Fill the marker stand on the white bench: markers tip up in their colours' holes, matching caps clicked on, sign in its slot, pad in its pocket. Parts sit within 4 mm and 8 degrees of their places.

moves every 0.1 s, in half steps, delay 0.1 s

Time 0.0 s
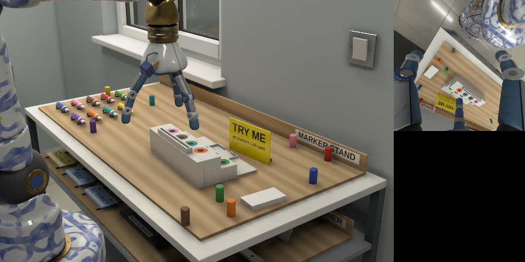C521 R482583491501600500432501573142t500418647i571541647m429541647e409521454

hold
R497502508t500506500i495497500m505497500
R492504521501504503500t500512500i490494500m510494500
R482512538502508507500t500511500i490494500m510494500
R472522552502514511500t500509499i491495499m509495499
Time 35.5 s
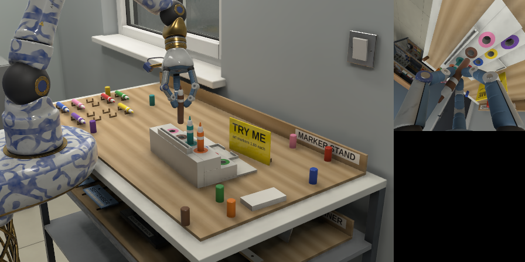C521 R488607574508588453578524558015t500482646i512506645m487508645e417509581

R499540502490500498500
R499534502494500500500
R499528502496500499500
R500524500
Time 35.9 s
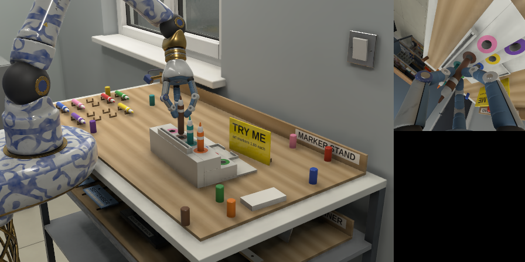C521 R488614575509585448578526557015t500482646i512506645m487508645e419512586

R500524500
R500526500
R500528500
R500528500
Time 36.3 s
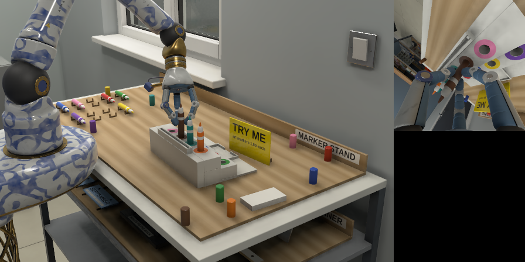C521 R488620575509585448578526557015t500482646i512506645m487508645e421514589

R500518500
hold
hold
hold
hold
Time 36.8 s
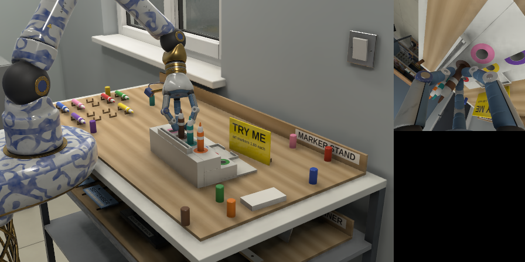C521 R488623575509585448578526557015t500482646i512506645m487508645e422516591

R500502500t500506497m505494497
R500506500t500502499m502498499
R500506500t500499500m499500500
Rt500499500i501501500m498500500
R498496499t500498500i502501500m498500500
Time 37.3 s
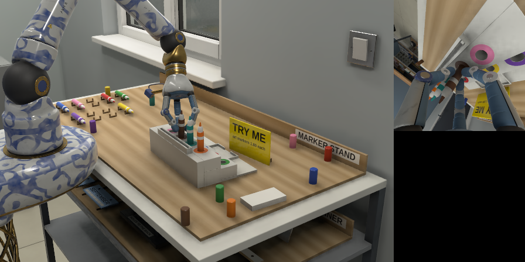C521 R488624575509585448578526557017t500481646i512506645m486509646e423516592

R500490500t500498500i503502500m498500500
R499480508t500494500i507504501m494503500
R494470521502500501500t500493500i508505501m493504500
R478468541508498503500t500495500i507505501m493504500
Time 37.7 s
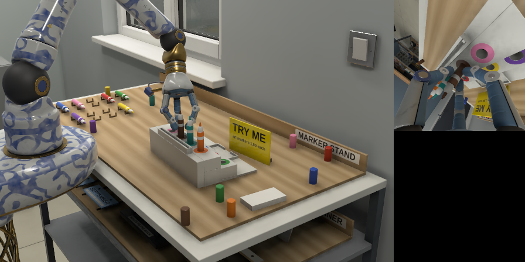C521 R487622575509585448578526557023t500478646i515508645m484510646e422515591

R462474558513496505500t500498501i505503501m496502501
R448484572518494509500
R438494582524494511500
R433500584526494512500m499500500
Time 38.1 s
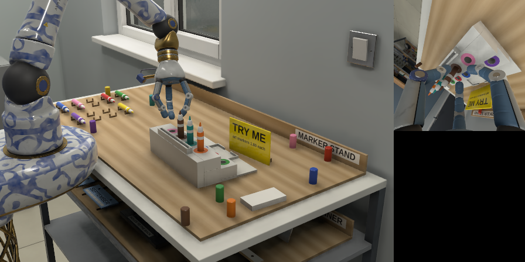C521 R480617587508589456576524561036t500473647i522513646m477513646e416511587

R431504583528494510500
R431506583528492510500
R431506583528492510500
R432508581527494512500
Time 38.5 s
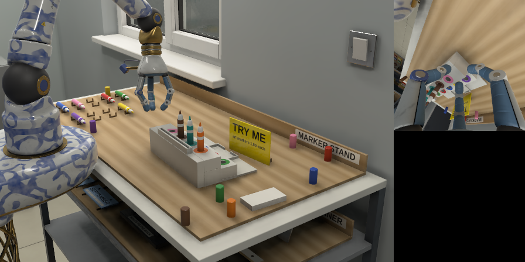C521 R465617605503596474571517569037t500473647i523513647m477513646e411508582

R432510581527494512500e485496499
R434510582527492512500
R431510583528492510500
R431512583528494510500
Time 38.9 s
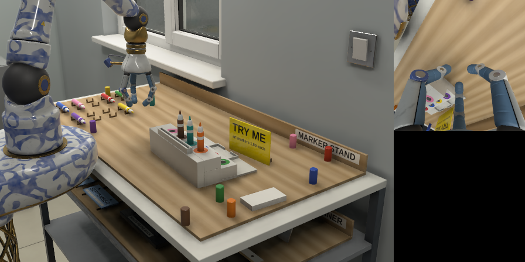C521 R448620626495600495565508576037t500473647i523513647m476513646e408506581

R432512581528494510500
R431512583528492510500
R434512582527492512500
R434512582527492512500
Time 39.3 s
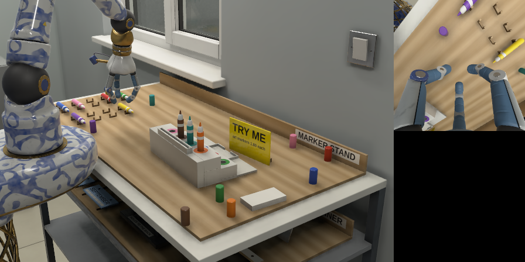C521 R432622643487598513560497580037t500473647i523513647m476513646e407507583

R433512584528494510500
R431514583528494510500
R432514581528492510500
R434516582528492510500
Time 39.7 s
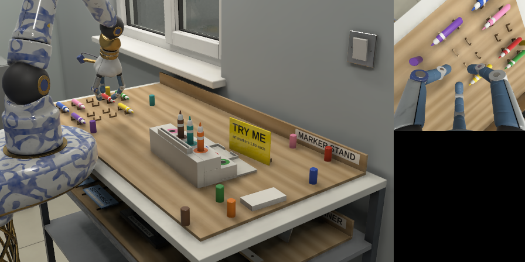C521 R419624659479594528557488581037t500473647i523513647m476513646e409509587

R434516582528494510500
R433518584530494511500e536532535
R434520582530492511500e548542539
R434526582528492510500e570556541
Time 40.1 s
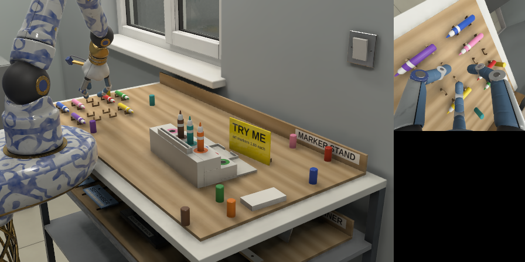C521 R402628679469583546554475581037t500473647i523513647m476513646e416517596

R437530579526494510500e592574538
R455530560521496508500e596580529
R471526538515496506500e590576516
R487518519e573560505
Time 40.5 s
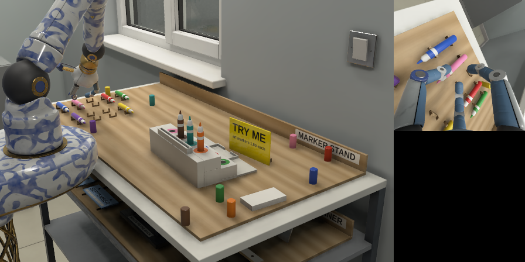C521 R389634693462573557552466578037t500473647i523513647m476513646e432531603

R497512508503500503500e552542498
R503506503e529524496
R502502501502500501500e514512497
Re507506498
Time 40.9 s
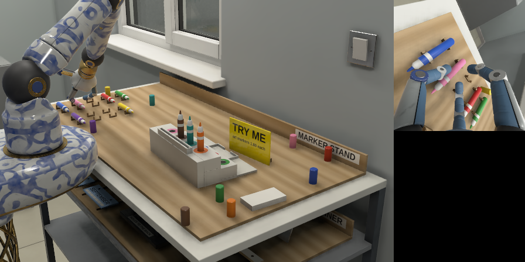C521 R388637695461571558552465578037t500473647i523513647m476513646e438536603

R500500500
hold
hold
hold
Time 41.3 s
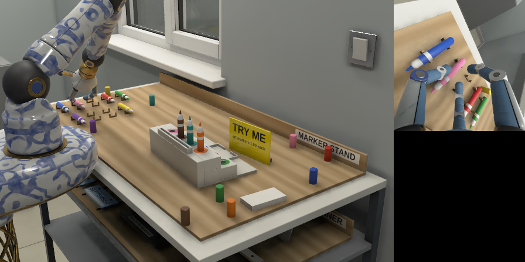C521 R389637695461571559552465578037t500473647i523513647m476513646e439537603

R498512499t500506500i496498500m504498500
R498524499e553556496
R502530501500502500500t500506500i496498500m504498500e557568495
R502528501t500506500i496498500m504498500e541558498
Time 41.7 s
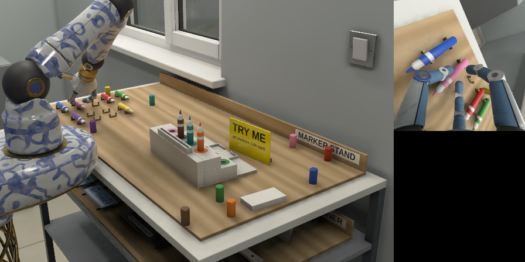C521 R388640695461571559552465578029t500479647i520511647m479512647e444543603

R500522500t500506500i496498500m504498500e523540502
R500514500t500506500i496498500m504498500
Rt500499500i496497500m504498500
R503504499i496497500m504497500
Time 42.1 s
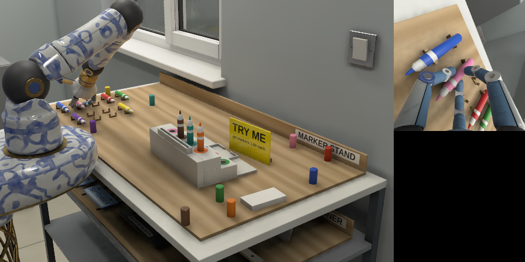C521 R388644695461571559553465577020t500483648i516509647m483510647e450551603

Rt500505497i496498498m503498498
Rt500511496i491495495m508495495
R502504501t500515494i486492491m512493492
Ri485492492m513492493
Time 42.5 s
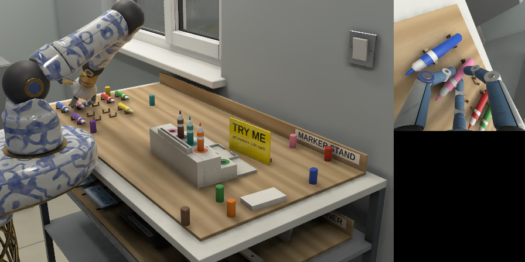C521 R388644695461570559553465577019t500484647i516509647m485509646e451552603

Ri486493493
R503502499
R503490499m511493494
R504480495494500498500
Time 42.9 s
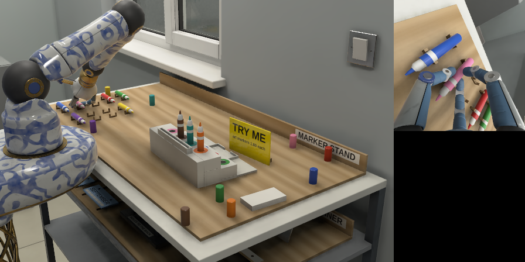C521 R388644695461570559553464577016t500484647i514508645m487509646e451553602

R515470478489502496500t500513494i490494495m510491494
R530456466488504493500t500510496i495497498m506492496
R546444451484506492500i497498499m506491496
R558446430476506491500t500511495i496497499m508490495
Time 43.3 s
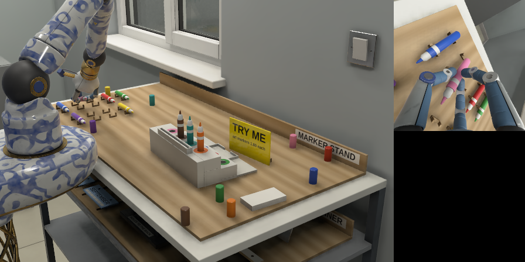C521 R393636690464575555553468579013t500485647i511507644m487510646e432531603

R566454418472508490500t500512494i494496497m509489493
R570460415471508487500m510488493
R570464415471508487500
R568468414470508489500t500513493m509488493
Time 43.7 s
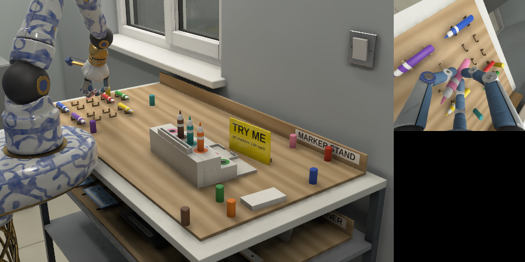C521 R407627673473587542555478581013t500485647i510507645m487510646e412514594

R568470414470506489500
R570472415470506489500
R570472415471506487500
R570474413471506487500i495497498m508487494
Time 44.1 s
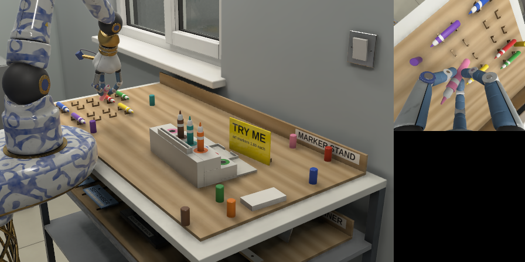C521 R422620655482595525558490581013t500486647i510507645m487510646e406508585

R572474414470506489500
R572474416470508489500
R572474416471508487500
R570474415471506487500t499513493i497497498
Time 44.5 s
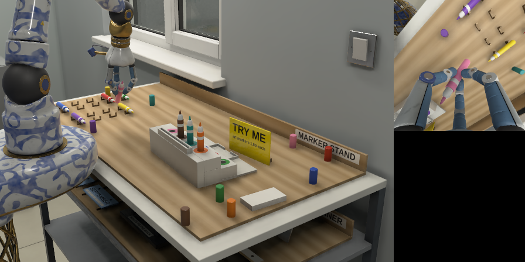C521 R438614637491599507562500579013t500486647i509507645m485509646e405505579

R572474414471506487500
R572476414470506489500e500500500
R572478416470506489500t499513494i498497499m510488493
R572478416471506487500
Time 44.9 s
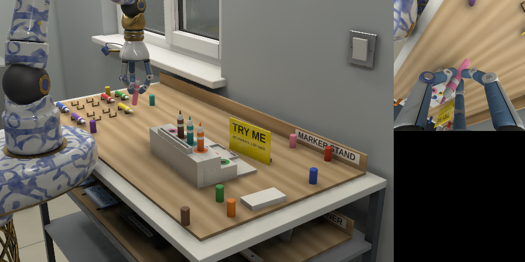C521 R453609619499599488565510575013t500486646i509507645m485509646e405504576

R572478414471506487500
R573482412471506487500t499513493i499497499m510488492
R572486414471508487500
R572490416471506487500
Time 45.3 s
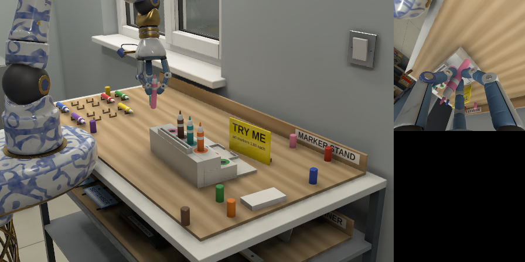C521 R469604600506595469570518569013t500486647i510507645m485509646e407504577

R560500428476504491500
R542508449483504494500
R523512472491502495500
R509512488t499511495i500498500m509488494
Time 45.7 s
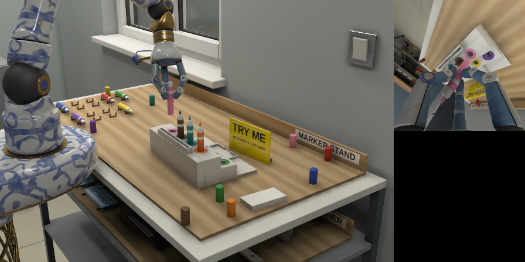C521 R480604587510589455574523563013t500486646i510507645m485509646e412507580

R503508497t499509495i502499500m507490495
R502504501498500499500t499509496
Rt499509495i501499500m509489494
Rt499510495
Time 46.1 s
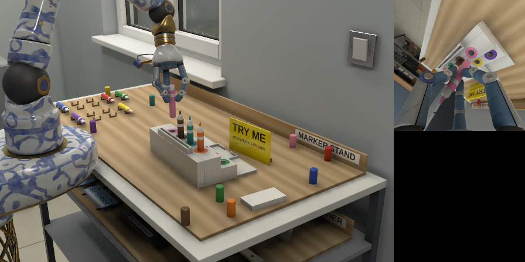C521 R481606586511588454574523563014t500486646i511507645m485509646e413508582

hold
R500500500
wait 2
R498518499494500500500t499510496i499500500
R497536501488500498500
R497542503488500498500
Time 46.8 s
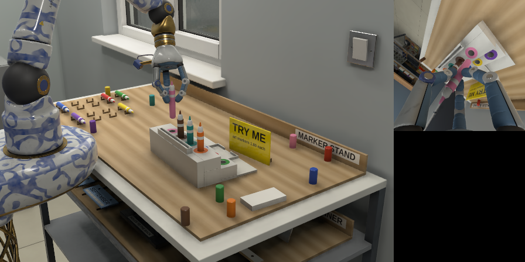C521 R480607586511588453574524562014t500486646i511507645m485509646e413508583

R497536501490500498500
R498528499494500500500
R500522500
R500524500
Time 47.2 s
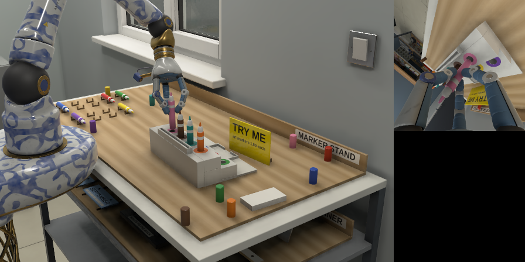C521 R480615586512584446575528560014t500486647i511507645m485509646e415513590

R498526499
R500530500
R500528500
R500516500
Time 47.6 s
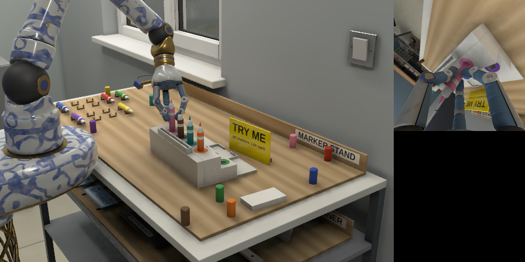C521 R480621586512584446575528560014t500486647i511507645m485509646e417515593

hold
R501500498
hold
Rt499507497i499500500m507492496
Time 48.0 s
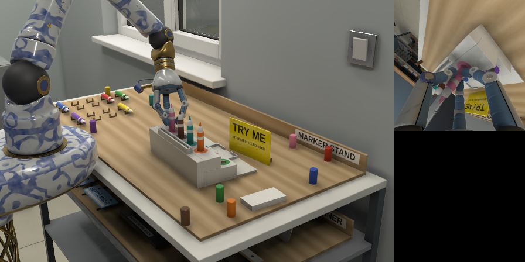C521 R480623586512584447575528560014t500486647i511507645m485509646e417516594

R500504500t500502499m502497499
R500506500t500499500i501500500m499500500
R500506500t500499500i501501500m499500500
Rt500498500i502501500m498501500
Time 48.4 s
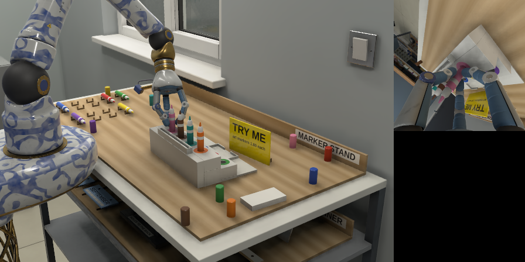C521 R480624586512584447575528560016t500485647i511507645m484510646e418516595

R500496500t500498499i503502500
R500490500t500493499i506503500m495502499
R499480508t500490500i509505501m492504500
R494470521502500501500i508504501m494503500
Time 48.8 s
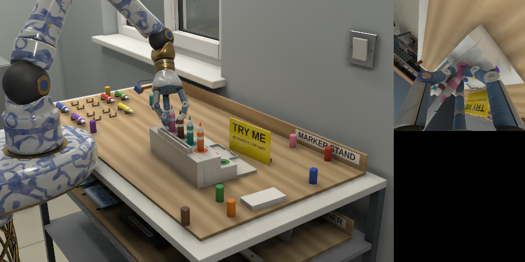C521 R480623586512584447575528560022t500481646i514509645m482511646e417516594

R485470546508498503500i506503501m497501501e482490496
R478476566513496505500
R470486587520496509500
R465494596526494512500
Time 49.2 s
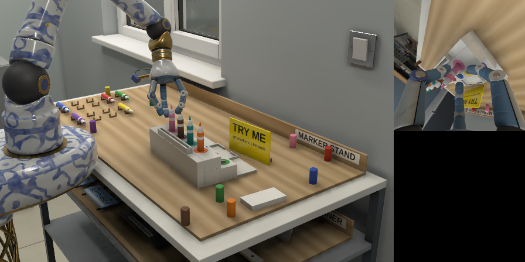C521 R477617596511587451573526563037t500473647i522513646m476514647e414514593

R462500599529494513500
R462504599530494511500
R462506599530494511500
R462508599529492513500
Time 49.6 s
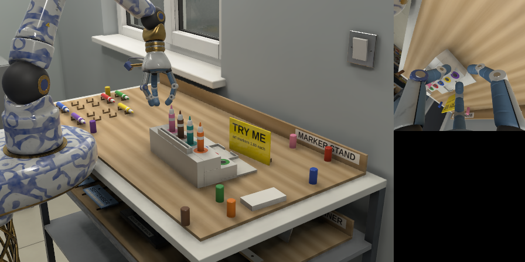C521 R468617617505595469568519570038t500473647i523513646m476514647e413513592

R463508599531492514500
R463510599531494514500
R462510599532494512500
R461512601532494512500
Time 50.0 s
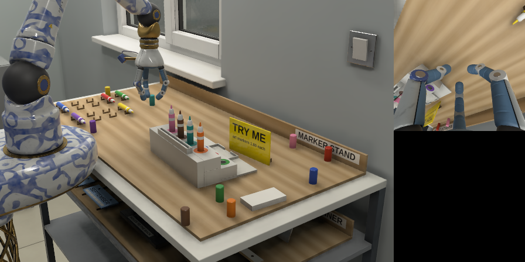C521 R460619638497599489563510577038t500473647i523513646m476514647e415514593

R462512599529494513500
R463512599529494513500
R463514599532494512500
R462514599532494512500e515524523
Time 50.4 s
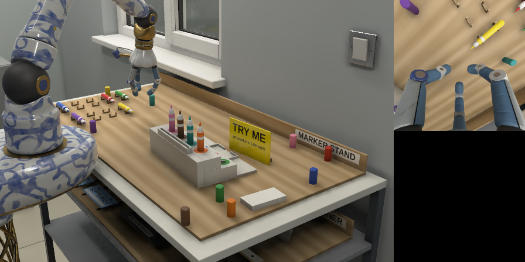C521 R451622660488599509559500581038t500473647i523513646m476514647e417518597

R463514599532494512500
R463516601532494512500
R463518599532494512500
R462518599530494511500
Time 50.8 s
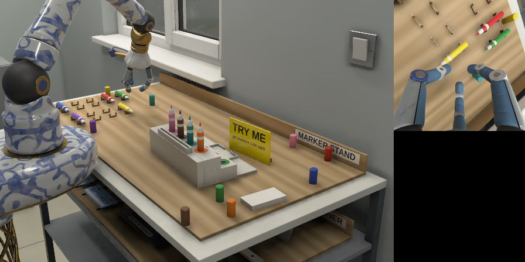C521 R442625682478593529555487582038t500473647i523513646m476514647e421524602

R463520599530494511500
R464522598532494512500
R464526598531494514500
R467530595529494513500
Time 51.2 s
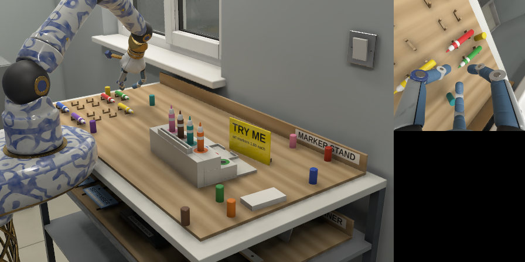C521 R433629703468583546553475581038t500473647i523513646m476514647e427534609

R474532571524496509500
R485530546518498504500
R494522521
R497516508504500501500
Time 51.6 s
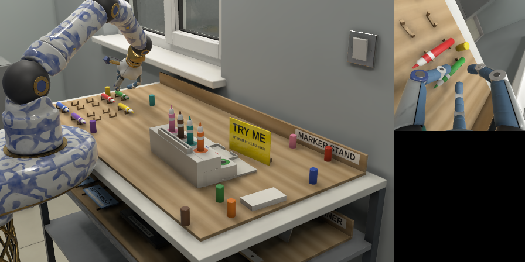C521 R426634719461572557552466578038t500473647i523513646m476514647e432547615

R499508502
hold
hold
hold
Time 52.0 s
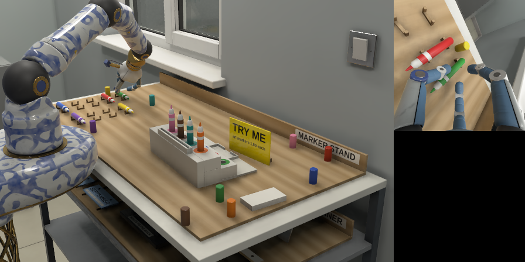C521 R426637720461571558552465578038t500473647i523513646m476514647e433549615

R501500498
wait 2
R500500500
R500502500t500504500i498499501m503498500
R498512499t500506500i496498501m505497500
R499524497t500506500i496498500
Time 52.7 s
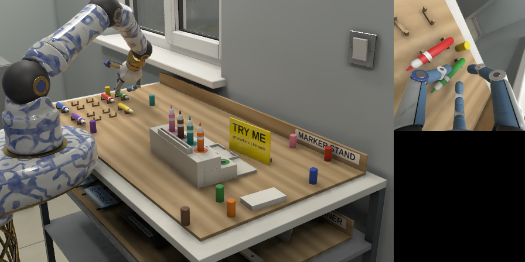C521 R426637720461571558552465578035t500475647i522513647m478513647e433549615

R499532497t500506500i495497500m505497500
R501532498t500506500i495497500m505497500
R500524500t500506500i495497500m505497500
R500514500t500506500i495497500m505497500
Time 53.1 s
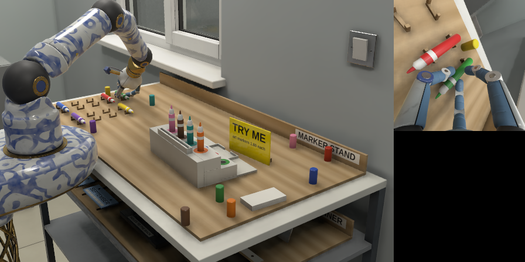C521 R426643719460571558552465578021t500482647i517510647m483510647e434553616

Rt500501499i495497499m500499499
Rt500504498i496497498m504497498
Rt500508496i490494495m509493495
R504506500t500512494i486492492m514491492
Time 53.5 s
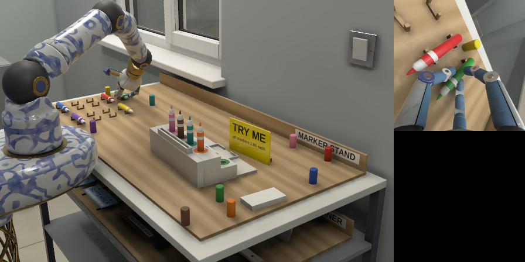C521 R425644719460571559552465578019t500483647i516509647m485510647e435554617

Rt500513494i484491491m514490492
hold
Rm513491493
R504504500i485492492
R504492500498502499500
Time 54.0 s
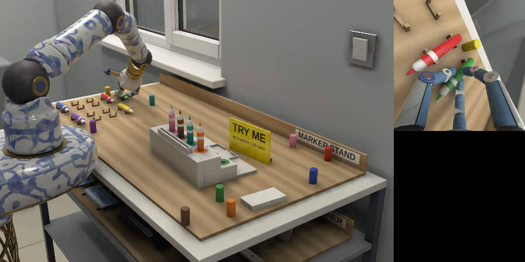C521 R425644720460570559552465577017t500484647i514508646m486509647e435554616

R507478494496502499500
R516464474492506499500t500513494i489493495m513491492
R524456451487510500500t500511495i494496497m511491493
R534456430482514502500t500510496i498499500m509490494e483428466
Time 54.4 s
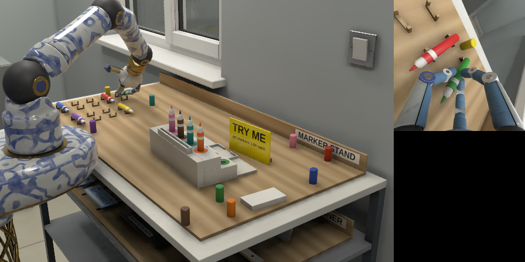C521 R427640717462572558554466577012t500485647i509505644m487510647e434549615

R543462413478516502500t500511495i497498499m510489493
R548468405476518502500t500512494i495497498m511488492
R549472401476518502500t500513494i494496497m512487492
R549476401475518504500
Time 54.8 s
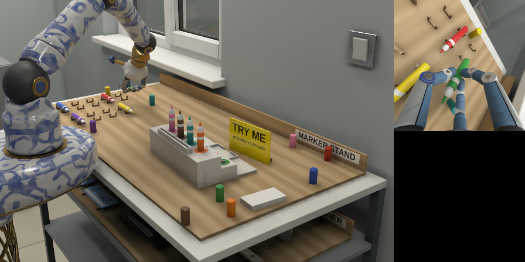C521 R436632700468579552564477574012t500485647i510506645m487510646e432534606

R551478402475518504500t500512494i495497497m511486492
R551480402476520502500
R552480400476520502500
R549482401473518503500
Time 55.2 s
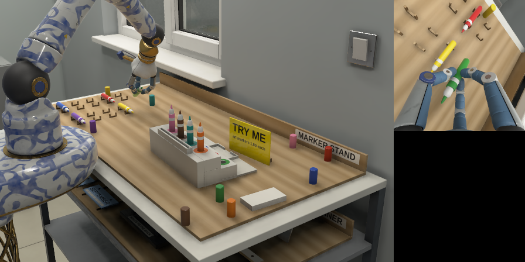C521 R448628680473586543574490567012t500485647i509506644m487510647e429524597

R549482401473518503500
R551484402475518504500i496498498m511485491
R551484402476518502500
R551484402476518502500t499513493i497498499
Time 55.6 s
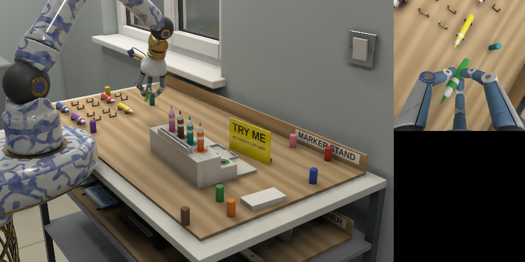C521 R460624656477593529583503555012t500485647i509506644m487509647e428517589

R549484401475520504500e497488486
R551484402475520504500
R551484402476518502500
R551484402476518502500i499498500
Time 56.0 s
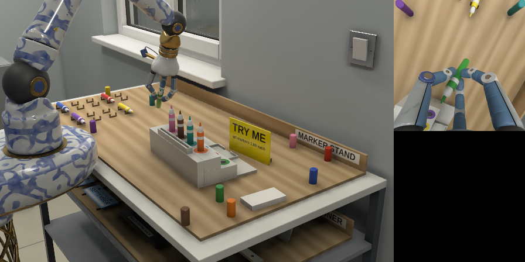C521 R470621637479596518590512543012t500485647i509506645m487509647e427515586

R552484400473518503500
R553484402473518503500
R553484402476520502500
R551484402476520502500
